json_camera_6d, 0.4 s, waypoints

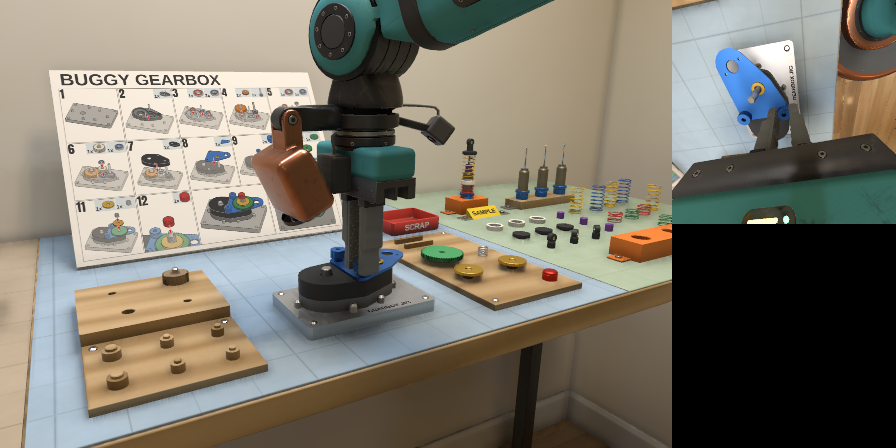R 27 38 551, 0 97 25, 53 22 -82, 16. Camera 1044, 0 -97 -26
{"arm": {"position": [0.027, 0.038, 0.551], "rotation": [0.850, -0.134, 0.509, 0.526, 0.216, -0.822], "gripper": 0.016}}

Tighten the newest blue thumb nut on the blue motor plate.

{"arm": {"position": [0.028, 0.038, 0.551], "rotation": [0.881, 0.114, -0.459, -0.473, 0.229, -0.851], "gripper": 0.000}}
